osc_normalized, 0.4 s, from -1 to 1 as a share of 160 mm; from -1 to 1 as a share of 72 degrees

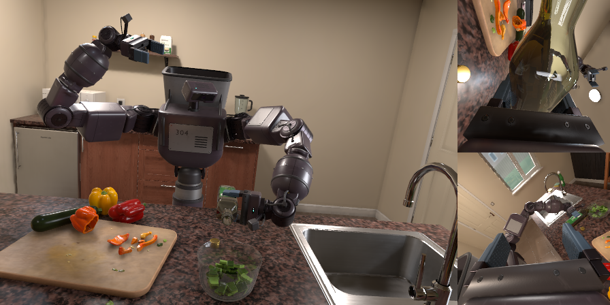R 423 -138 581, 28 94 -21, 86 -35 -38, 94. L 701 153 144, -20 -98 -2, -12 1 99, 62. Camera 1602 85 514, -97 6 -22, 4 99 10

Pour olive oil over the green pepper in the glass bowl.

[0.000, 0.000, 0.000, 0.000, 0.000, 0.000, -1.00, -0.003, -0.002, 0.009, 0.002, 0.028, 0.000, -0.10]
